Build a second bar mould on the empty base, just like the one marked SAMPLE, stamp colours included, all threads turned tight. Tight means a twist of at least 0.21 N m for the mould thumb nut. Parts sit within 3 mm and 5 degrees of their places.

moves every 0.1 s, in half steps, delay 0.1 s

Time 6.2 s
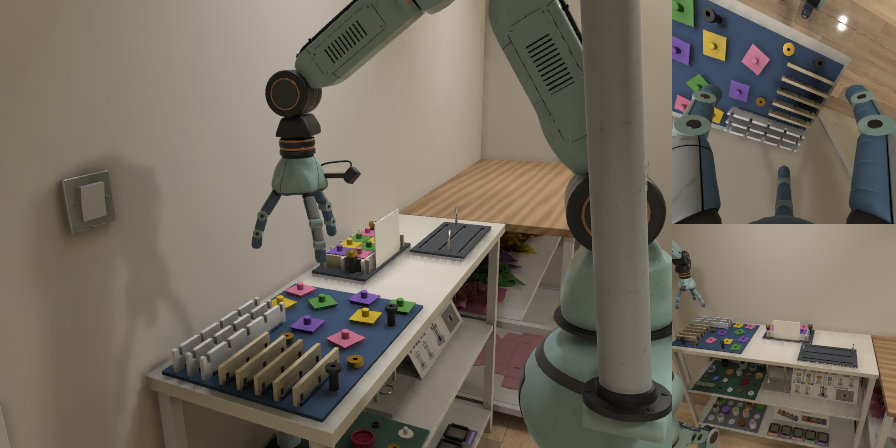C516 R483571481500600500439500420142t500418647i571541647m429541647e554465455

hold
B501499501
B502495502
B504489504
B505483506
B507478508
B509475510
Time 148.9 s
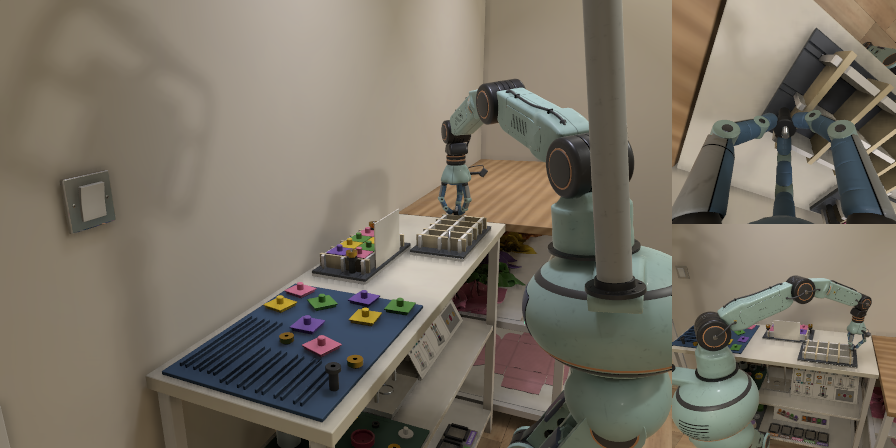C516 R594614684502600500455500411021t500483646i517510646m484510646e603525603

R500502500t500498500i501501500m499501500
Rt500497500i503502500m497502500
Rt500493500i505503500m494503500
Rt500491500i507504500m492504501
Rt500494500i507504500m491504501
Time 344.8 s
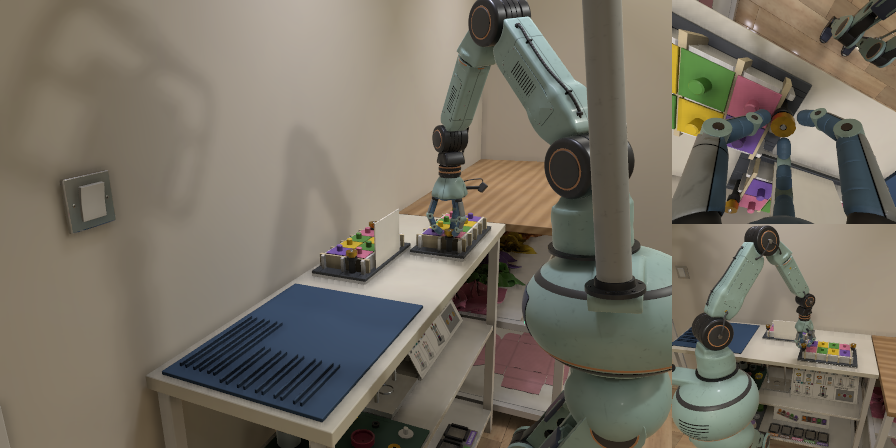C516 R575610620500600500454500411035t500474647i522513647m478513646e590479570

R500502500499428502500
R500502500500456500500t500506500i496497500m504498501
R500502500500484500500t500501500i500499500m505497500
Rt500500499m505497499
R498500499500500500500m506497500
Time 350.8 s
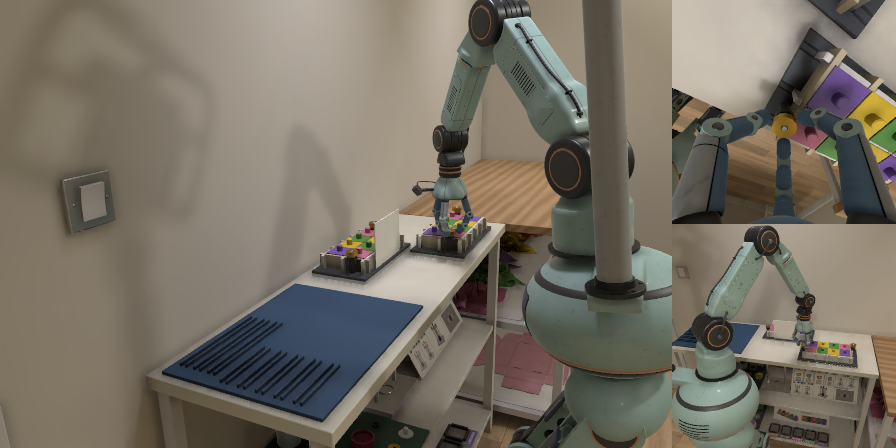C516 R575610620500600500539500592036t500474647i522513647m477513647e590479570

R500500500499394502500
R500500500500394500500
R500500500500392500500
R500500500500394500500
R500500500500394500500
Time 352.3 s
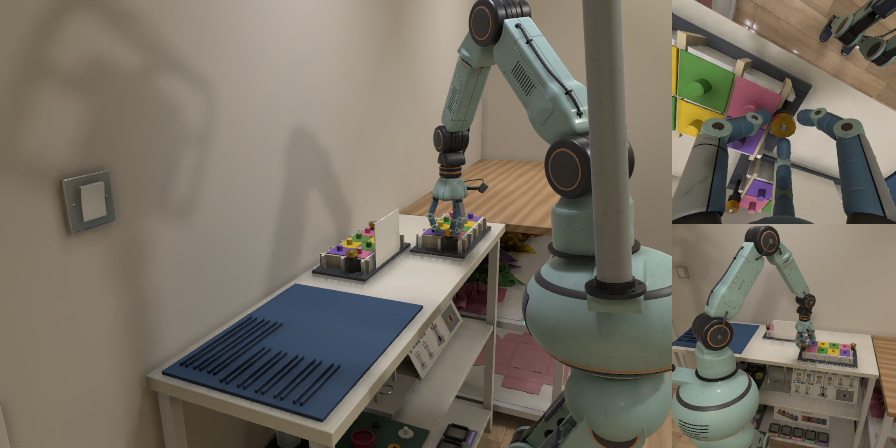C516 R575611620500600500454500411036t500474647i522513647m477513647e590479570

R500502500500428500500t500505500
R500502500500456500500t500505500i496498500m504498500
R500502500500482500500t500500499i495498500m504498500
Ri495498500m504498500
Ri500500499m504497500
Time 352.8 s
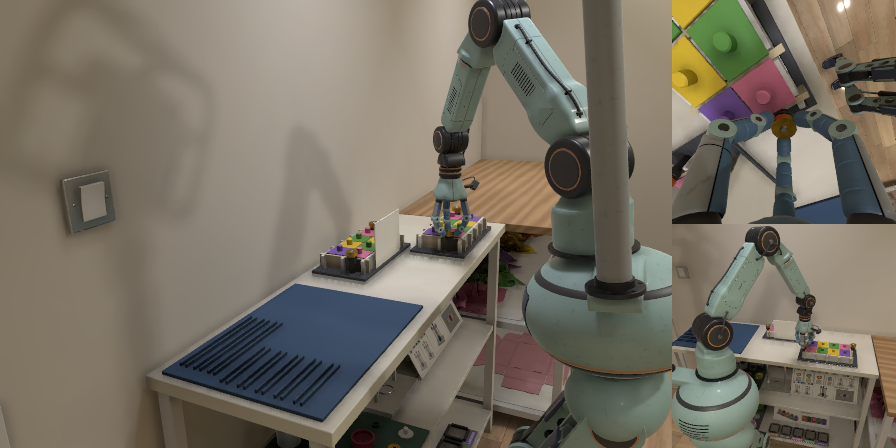C516 R575611620500600500499500400027t500478647i518510647m482511647e590480570

Rt500506498i495497497m505497497
Rt500512496i488493493m511494494
Rt500512496i487492493m512494493
R500498500500514500500
R500498500500538500500i487492494
R500500500500564500500
R500500500500590500500
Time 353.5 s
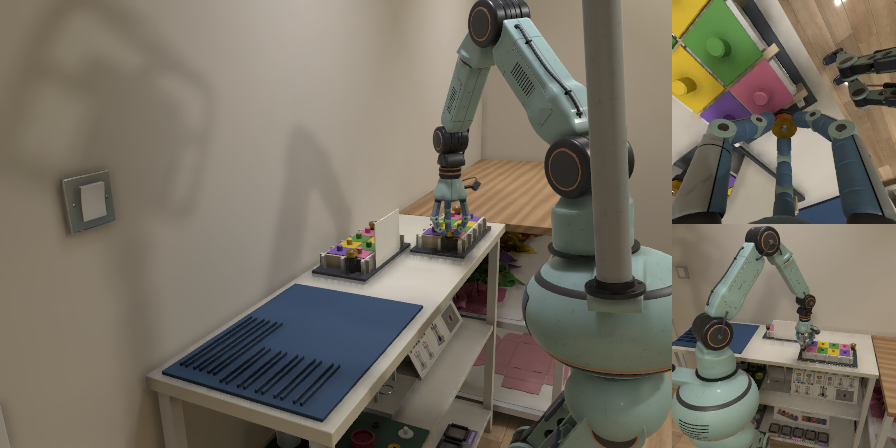C516 R575611620500600500485500401024t500480646i517510646m484510646e590480570

R500498500501604498500t500510496i486492493m511493494
R501498498501608498500t500512495i484491492m513492493
R501500498500606500500t500513495i483490491m515491492
R500500500500606500500t500514494i482490490m516491491
R500498500500608500500
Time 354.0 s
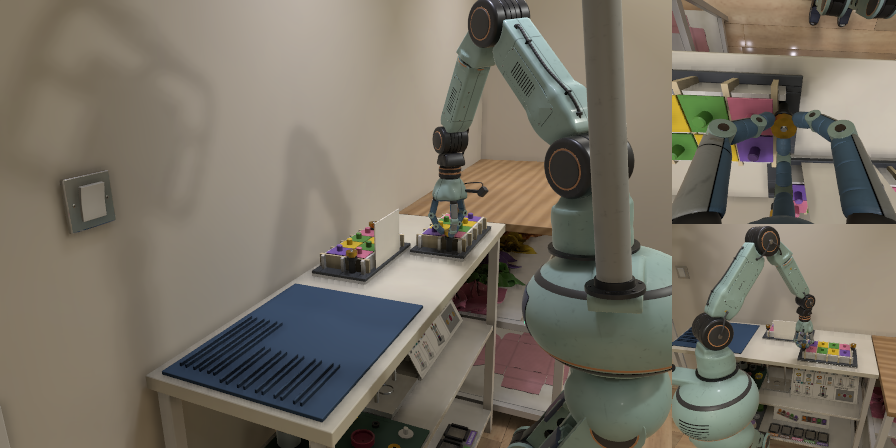C516 R575611620500600500411500454023t500480646i517510646m483509646e590480570

R500498500500606500500
R500500500500608500500
R498500499500608500500
R498498499500608500500
R498498499500606500500
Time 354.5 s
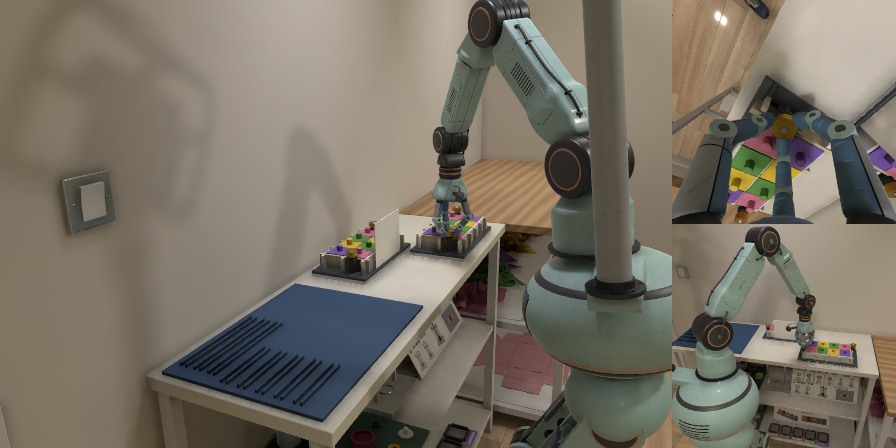C516 R575611621500600500415500552023t500480646i516510646m483509646e590480570

R500500500502606501500
R500500500503608499500
R498498499500610500500
R498498499500608500500i483489490m517492491
R500500500500606500500
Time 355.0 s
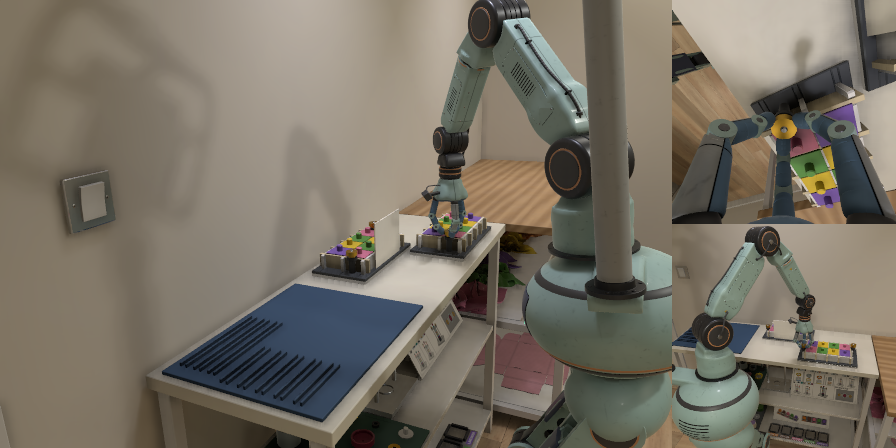C516 R576611620500600500501500600023t500480646i516510646m483509646e590480570

R498500499500606500500
R498498499500606500500
R500500500501608498500
R500500500501608498500
R500498500500608500500
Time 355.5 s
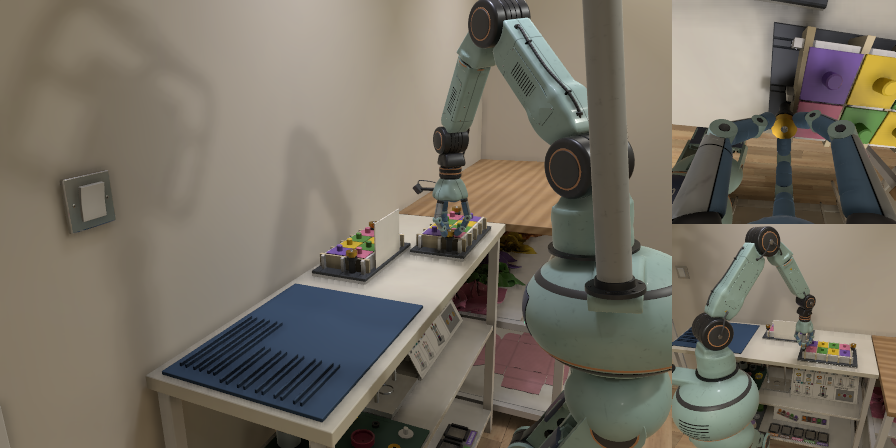C516 R576612620500600500585500553023t500480646i517510646m483510646e590480570

R500498500500606500500
R500500500501608498500
R500500500501608498500
R500498500500606500500
R500498500500592500500
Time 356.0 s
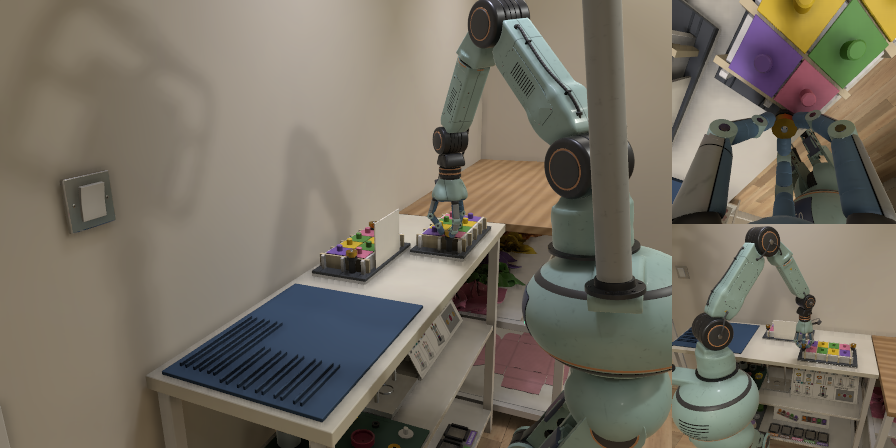C516 R575612620500600500589500454023t500480646i517510646m483510646e590480570

R500500500500572500500t500512495i484489491
R500500500500544500500t500506497i492494496m508496496
R500498500500518500500t500499500i500500501m499500500
Rt500498500i502501500m498501500
Rt500496500i503502500m496502500
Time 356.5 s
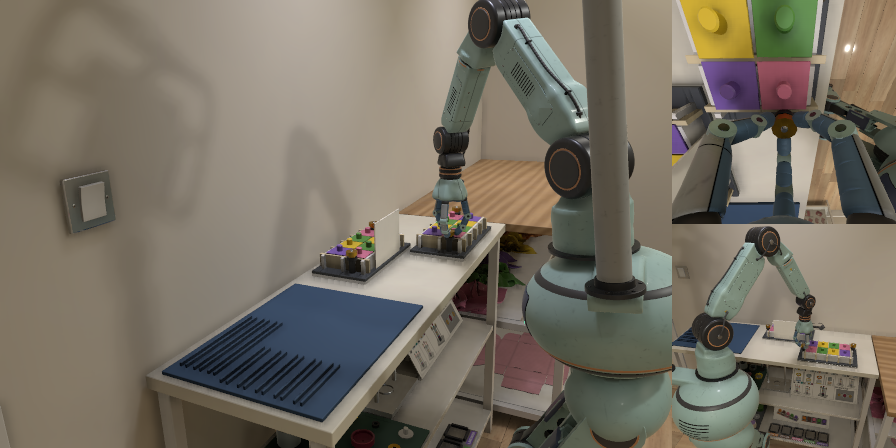C516 R575612620500600500551500414025t500479646i518510647m483510646e590480570

Ri503502499
hold
Rm498501500
Rt500499500i501501500
R500500500500486500500
